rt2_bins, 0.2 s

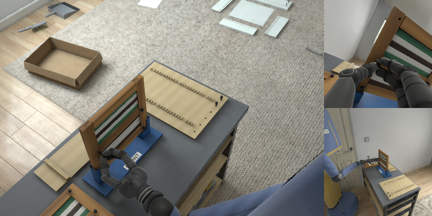R 624 351 189, 91 41 3, 37 -83 42, 0, tips 0 -12 177, 15 13 178, -15 4 175. Base. Camera -31 377 1189, 61 -22 -76, -37 -93 -2

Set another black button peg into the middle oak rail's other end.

0 132 130 128 128 127 127 255 128 128 128 128 128 128 128 128 128 128 128 128
